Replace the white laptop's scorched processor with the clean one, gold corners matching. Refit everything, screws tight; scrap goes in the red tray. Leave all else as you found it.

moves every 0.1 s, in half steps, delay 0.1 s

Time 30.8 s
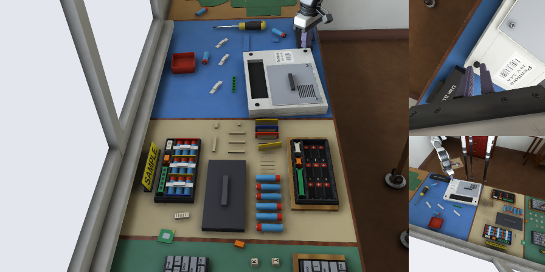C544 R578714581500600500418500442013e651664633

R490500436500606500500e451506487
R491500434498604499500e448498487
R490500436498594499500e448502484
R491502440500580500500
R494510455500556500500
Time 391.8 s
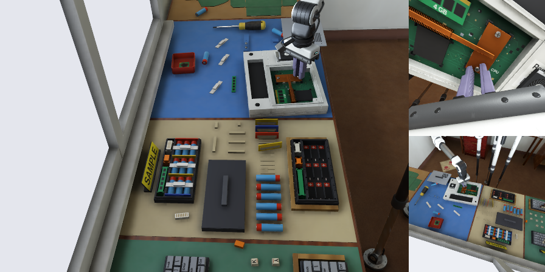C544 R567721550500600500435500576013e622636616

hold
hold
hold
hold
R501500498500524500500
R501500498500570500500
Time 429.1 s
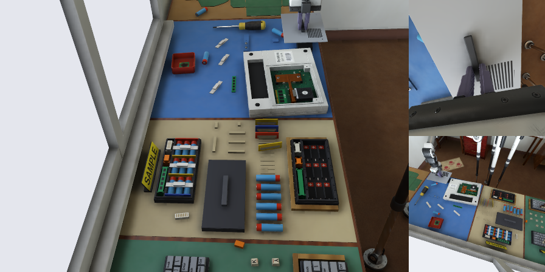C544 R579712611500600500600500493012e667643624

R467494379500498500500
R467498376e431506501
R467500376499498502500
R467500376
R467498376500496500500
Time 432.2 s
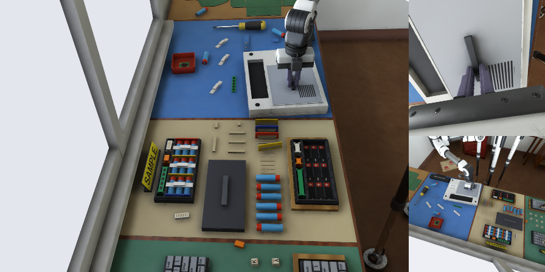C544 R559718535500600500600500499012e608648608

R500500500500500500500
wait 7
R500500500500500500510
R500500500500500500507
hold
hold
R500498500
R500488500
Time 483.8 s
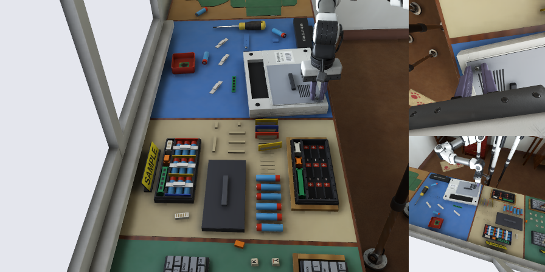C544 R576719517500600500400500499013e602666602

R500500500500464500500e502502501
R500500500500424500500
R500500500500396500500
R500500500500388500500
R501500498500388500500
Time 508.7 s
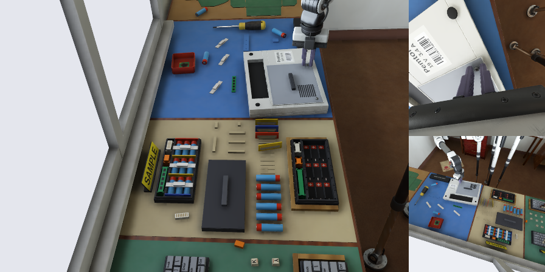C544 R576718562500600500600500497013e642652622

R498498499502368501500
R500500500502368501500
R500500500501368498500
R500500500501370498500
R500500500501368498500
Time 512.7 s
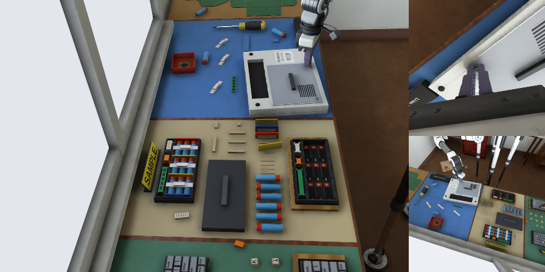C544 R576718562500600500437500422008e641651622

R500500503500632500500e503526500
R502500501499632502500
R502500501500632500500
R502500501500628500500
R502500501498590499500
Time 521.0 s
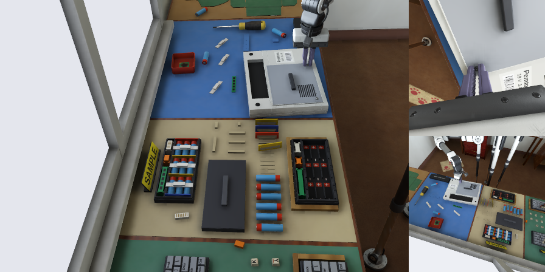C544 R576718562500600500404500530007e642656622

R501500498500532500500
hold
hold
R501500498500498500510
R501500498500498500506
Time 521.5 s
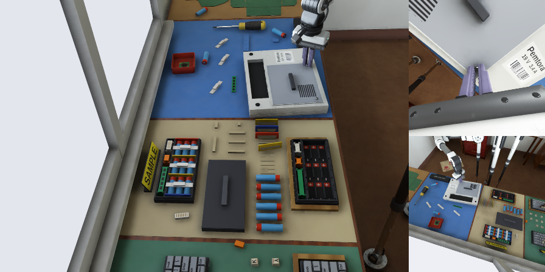C544 R576718562500600500414500551007e642656622

hold
hold
hold
hold
hold
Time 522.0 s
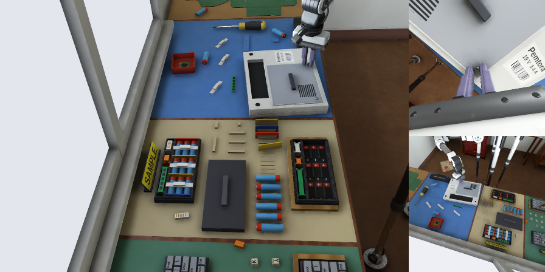C544 R576718562500600500414500551013e642656622

R499500502500468500500
R499500502500420500500
R500500500500384500500
R501500498500372500500e500490500
R501500498500368500500
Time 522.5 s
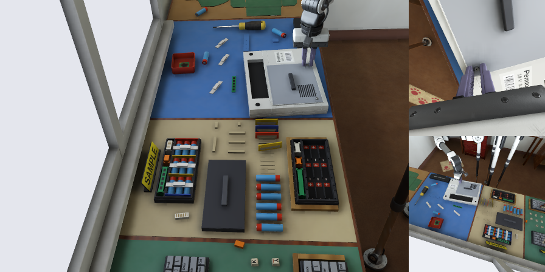C544 R576718562500600500401500486013e642654622

R500500500503368500500
R499500502503368500500e497490500
R500500500500368500500
R500500500500368500500
R500500500500370500500
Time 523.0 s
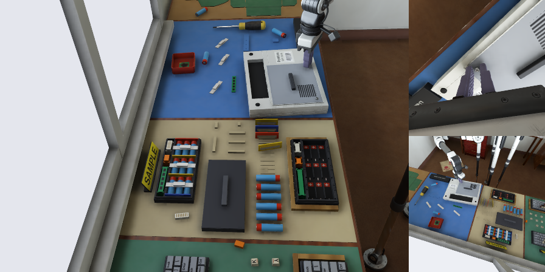C544 R576718562500600500470500405013e642651622

R500500500502370501500e498492499
R500500500502368501500
R500500500500368500500
R500498500501368498500e497492500
R500500500501368498500
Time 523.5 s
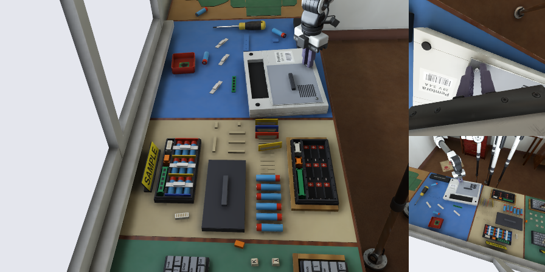C544 R576718562500600500573500432013e641649622

R500500500502368501500
R500502500502370501500e500494500
R500498500500370500500
R500500500501368498500e498498499
R500502500501368498500
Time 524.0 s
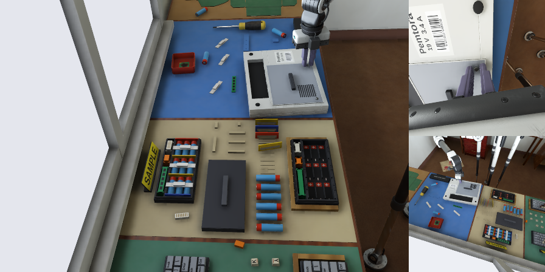C544 R576718562500600500593500537013e641647622

R500500500500368500500
R500496500500368500500
R500500500502370501500e500496500
R500500500503370500500
R500500500503368500500e498498499
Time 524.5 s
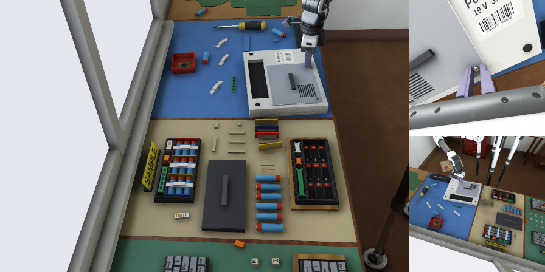C544 R576718562500600500507500600013e641645622

R500502500501368498500
R500500500500400500500
R499496502500448500500
hold
hold
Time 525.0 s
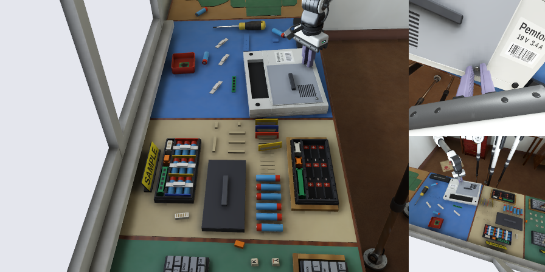C544 R576718562500600500442500582013e641644622

R500502500500502500486
R500500500
hold
hold
hold
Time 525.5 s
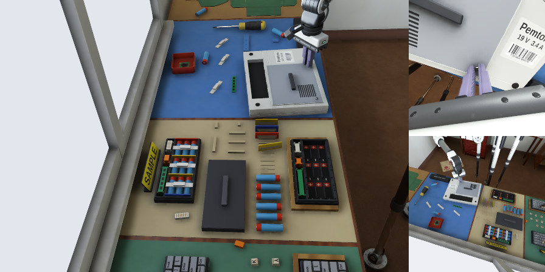C544 R576718562500600500443500582008e641644622

R500500500500530500500
R500500500500580500500
R500500500500616500500
R500500500499630502500e502510501
R500500500499632502500
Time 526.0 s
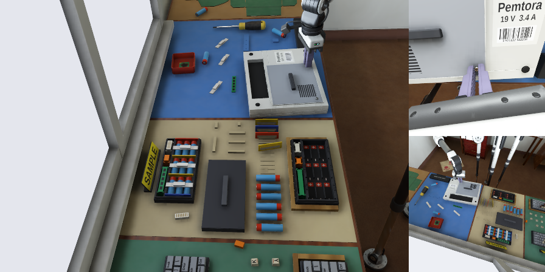C544 R576718562500600501506499600008e641645622

R500500500497632500500
R500500500497630500500
R499500502497630500500
R500500503500632500500
R500500503500632500500
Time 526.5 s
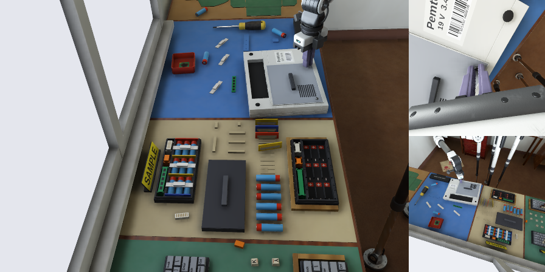C544 R576718562500600500593500537008e641647622

R500500503500632500500
R502500501500632500500
R502500501500632500500
R502500501500632500500
R503500503500630500500
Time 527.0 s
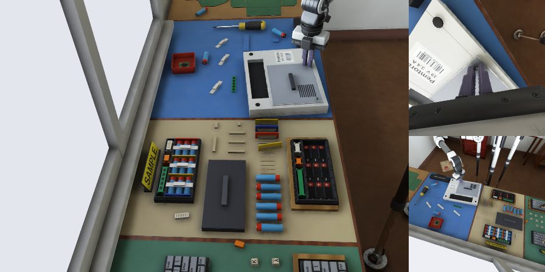C544 R576718562500600500573500432008e641649622

R503500503498630499500
R503500503498632499500
R503500503498632499500
R503500500498632499500
R503500500498632499500
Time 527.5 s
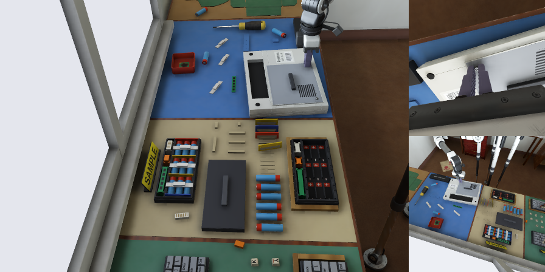C544 R576719562499600500470500404008e642651622

R503500500498632499500
R503500500498630499500
R503500500498630499500
R503500500498632499500
R503500500498632499500
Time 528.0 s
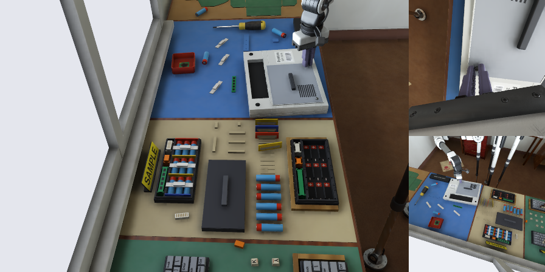C544 R576719562500600500401500486008e642654622

R503500500498630499500
R503500500498600499500
R501500498500552500500
hold
hold
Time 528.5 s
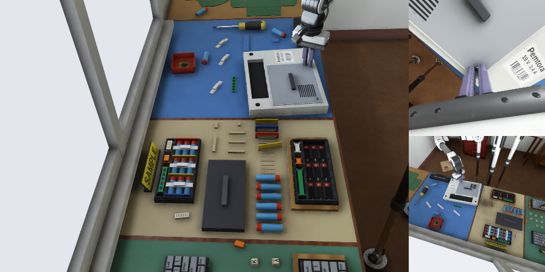C544 R576719562500600500414499551008e642656622

R502500501498500499510
R502500501498500499505
hold
hold
R500500500
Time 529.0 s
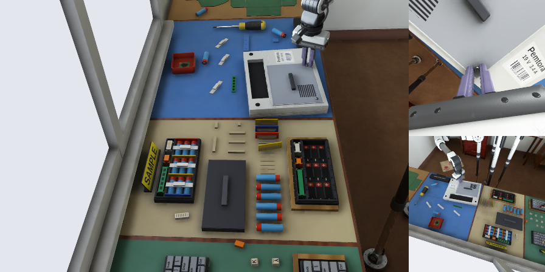C544 R576719562500600500414500551013e642656622

R500500500500468500500
R500500500502420501500
R500500500502382501500
R498500499503370500500
R498500499501370498500e496488499
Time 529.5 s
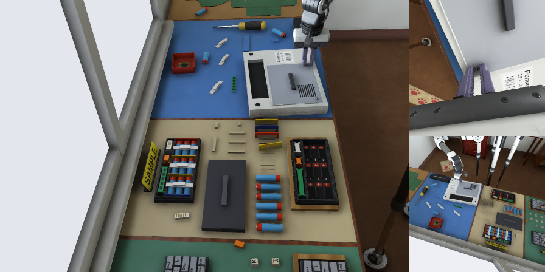C544 R576719562500600500401500486013e642653622

R500500500500370500500
R500500500500368500500e502490501
R500502500502368501500
R498498499502368501500
R500496500501368498500e498488499
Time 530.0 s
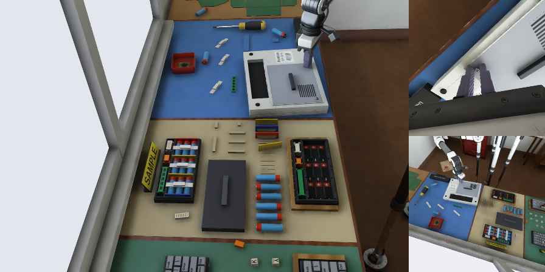C544 R576718562500600500470500405013e642649622

R501500498501368498500
R500500500500370500500
R499498502500370500500
R500500500502368501500
R500500500502368501500
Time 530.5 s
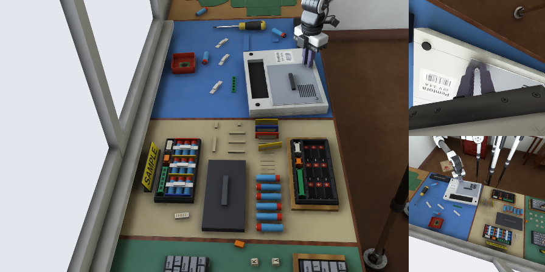C544 R576718562500600500573500432013e641647622

R500500500500368500500
R500500500501368498500
R500500500501368498500
R500500500503370500500
R500500500500370500500
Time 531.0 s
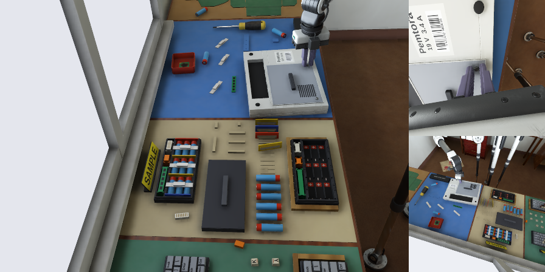C544 R576718562500600500593500537013e641645622

R500500500500368500500
R500500500500368500500
R500500500502368501500
R500500500503368500500
R500500500503370500500
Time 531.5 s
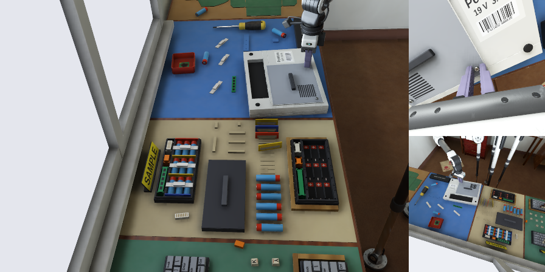C544 R576718562500600500507500600013e641643622

R500500500501370498500
R500500500500400500500
R500500500500448500500
hold
hold
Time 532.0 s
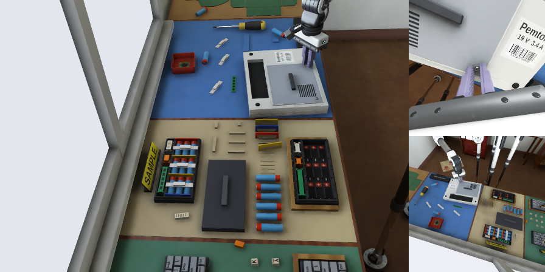C544 R576718562500600500443500582013e641642622

R500500500500500500487
hold
hold
hold
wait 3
R500500500500532500500
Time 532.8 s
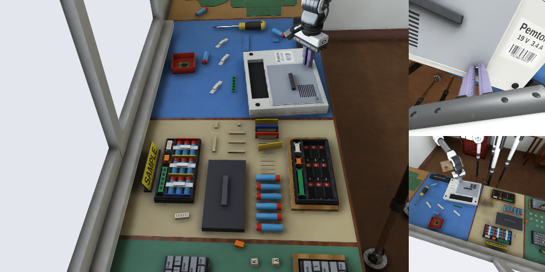C544 R576718562500600500443500582008e641642622

R500500500500580500500
R500500500500616500500
R500502500497628500500
R500502500497632500500
R500500500499632502500
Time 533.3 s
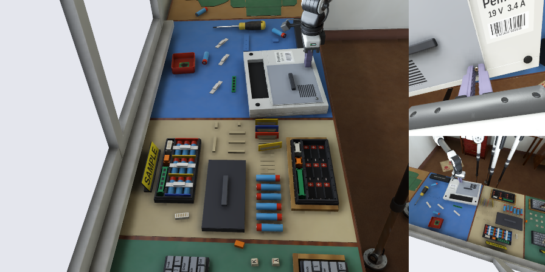C544 R576718562500600500528500596008e640642621

R500500500500632500500
R500500500500632500500
R500500500497632500500
R502500501497632500500e504508501
R502500501499632502500
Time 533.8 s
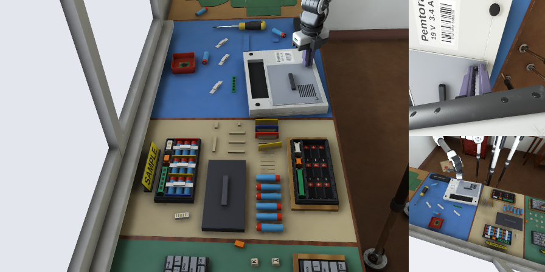C544 R576718562500600500599500516008e641642622

R502500501500632500500
R502500501500632500500
R502500501498632499500
R502500501498632499500
R500500500498632499500
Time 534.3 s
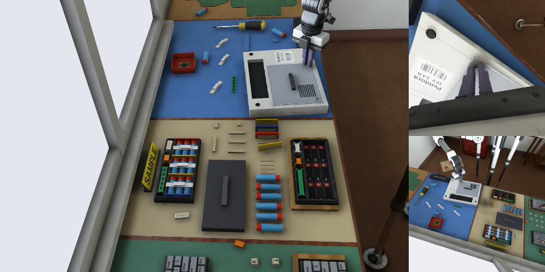C544 R576718562500600500557500418008e641642622

R500500500500632500500
R500500500500632500500
R500500500500632500500e502508501
R500500500500632500500
R499502502499632502500
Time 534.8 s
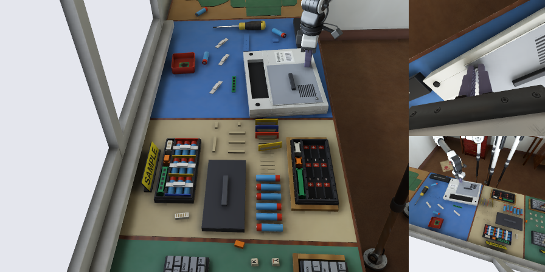C544 R576719562500600500450500413008e641643622

R499500502499632502500
R502500501500632500500
R502500501498632499500
R502500501498632499500
R502500501498632499500
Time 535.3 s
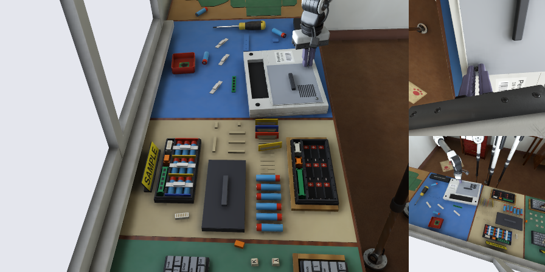C544 R576719562500600500400500507008e641643622

R502500501500602500500
R502500504501552498500
hold
R502500501501502498500
hold
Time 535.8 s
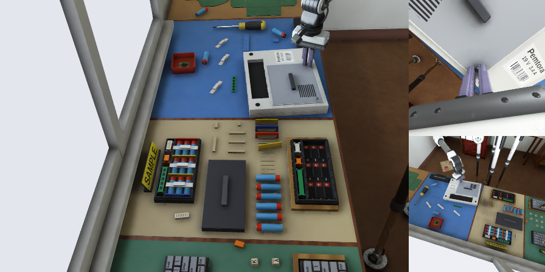C544 R576719562500600500414500550008e641643622

hold
R502500501500500500510
R502500501500500500505
hold
hold
hold
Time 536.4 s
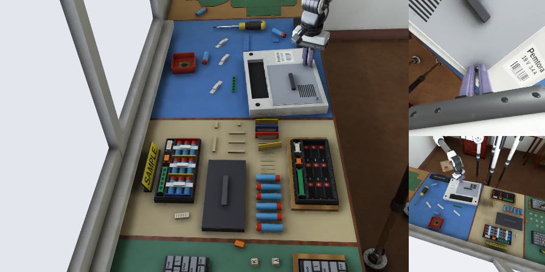C544 R576719562500600500414500551011e641643622

hold
R500500500500490500500
R500500500500452500500e500506500
R500500500501410498500
R500500500501388498500
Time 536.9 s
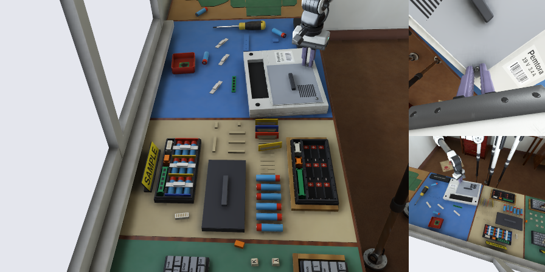C544 R576719562500600500405500532013e641644622

R500502500500384500500
R500500500500386500500
R500500500502396501500
R500500500502432501500
hold
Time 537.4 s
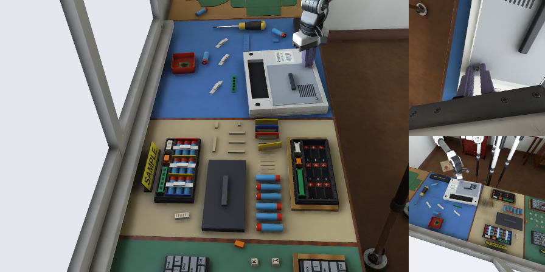C544 R576719562500600500418500443013e641643622

hold
hold
R500500500500500500487
hold
hold
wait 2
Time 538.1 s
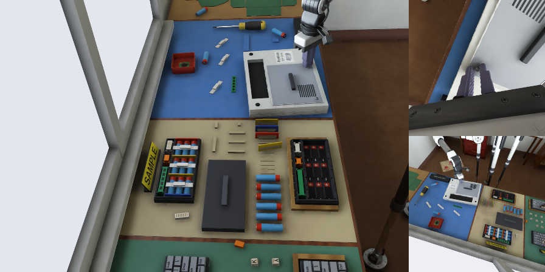C544 R576719562500600500421500438008e641643622

hold
R500500500500510500500
R500500500500548500500
R500500500498588499500e500508500
R502500501498612499500
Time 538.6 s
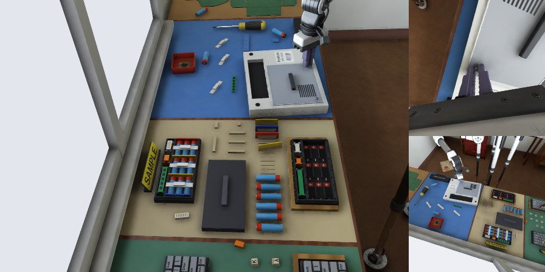C544 R576719562500600500407500464008e641643622

R502500501498616499500
R502500501500616500500
R500500500500606500500
R500500500500568500500
R500500500500528500500
